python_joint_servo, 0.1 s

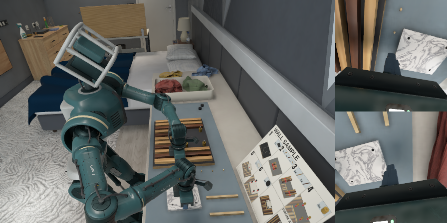R joints 72 71 -82 109 82 -84 -143, 409 -348 74, 0 0 -100, 2 -100 0, 0. L joints 73 -8 -83 75 -109 94 82, 405 -128 74, 0 0 -100, 2 -100 0, 0. Torso joints 378. Base. Camera 355 -888 858, 1 85 -53, 100 -4 -5
right.servo_j([1.254, 1.244, -1.427, 1.906, 1.427, -1.458, -2.497])
right.gripper.move(0.000)
left.servo_j([1.270, -0.143, -1.449, 1.307, -1.900, 1.647, 1.438])
left.gripper.move(0.000)
torso.move(0.378)
base.move(0.000, 0.000, 0.000)

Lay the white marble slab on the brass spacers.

right.servo_j([1.235, 1.229, -1.435, 1.900, 1.410, -1.437, -2.486])
left.servo_j([1.256, -0.151, -1.463, 1.285, -1.911, 1.627, 1.429])
